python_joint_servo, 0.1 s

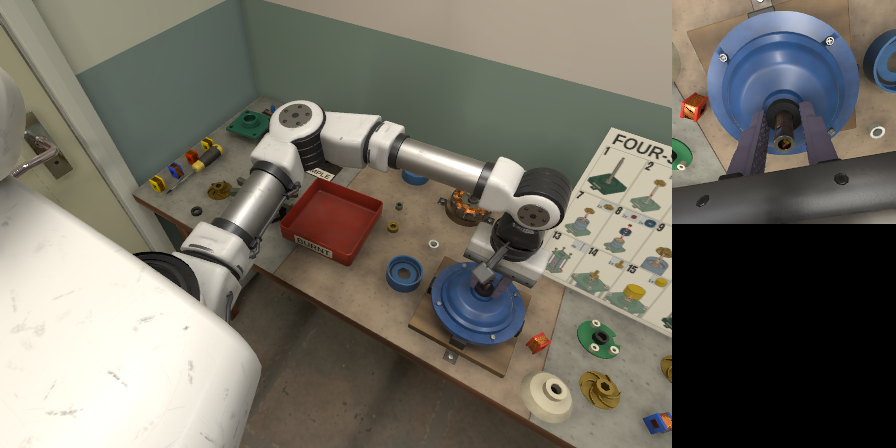R joints -13 99 86 103 80 93 92, 627 -310 909, -1 1 -100, 3 100 1, 30. Torso joints 573. Base. Camera 199 -266 1499, 54 34 -77, 53 -85 -1
arm.servo_j([-0.229, 1.732, 1.496, 1.789, 1.391, 1.620, 1.597])
arm.gripper.move(0.030)
torso.move(0.573)
base.move(0.000, 0.000, 0.000)

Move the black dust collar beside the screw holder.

arm.servo_j([-0.230, 1.740, 1.486, 1.788, 1.381, 1.628, 1.597])
arm.gripper.move(0.001)
